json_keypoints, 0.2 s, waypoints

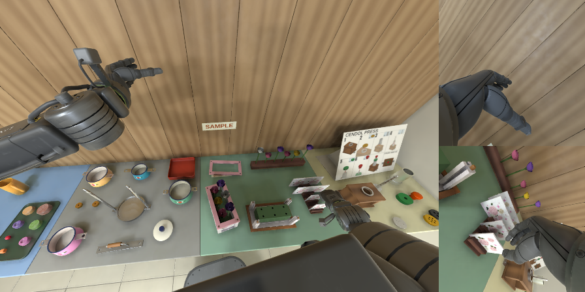R 249 -539 108, -5 -47 -88, 98 -17 3, 16, tips 13 25 104, 20 53 105, 6 53 105, -8 34 55, -18 32 50. L 539 62 621, 67 -74 -4, -74 -67 1, 81, tips 13 10 103, 18 -89 104, 3 -90 105, -11 -90 102, -24 -88 86. Base. Camera 128 -20 756, 65 -17 -74, -25 -97 0
{"right": {"points": [255.5, -483.0, 214.5, 231.7, -535.8, 107.8, 266.8, -541.9, 109.0], "thumb": [12.8, 25.2, 104.3], "index": [20.3, 53.4, 105.1], "middle": [5.6, 53.4, 105.1], "ring": [-8.3, 34.1, 55.4], "little": [-17.8, 32.5, 49.7]}, "left": {"points": [458.3, 150.7, 625.6, 501.9, 28.2, 621.6, 576.2, 96.0, 621.1], "thumb": [12.7, 10.3, 103.3], "index": [17.7, -89.0, 104.3], "middle": [3.4, -89.5, 105.3], "ring": [-10.5, -90.1, 102.1], "little": [-23.6, -87.9, 85.7]}, "base": [0.0, 0.0, 0.000]}

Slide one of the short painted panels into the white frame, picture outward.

{"right": {"points": [255.2, -484.2, 199.8, 231.1, -536.9, 93.2, 266.7, -543.1, 94.4], "thumb": [12.8, 24.8, 104.7], "index": [20.4, 53.6, 105.2], "middle": [5.6, 53.5, 105.2], "ring": [-8.3, 34.2, 55.5], "little": [-17.6, 32.5, 49.7]}, "left": {"points": [458.3, 150.8, 625.5, 501.9, 28.3, 621.6, 576.2, 96.0, 621.1]}, "base": [0.0, -0.1, 0.000]}
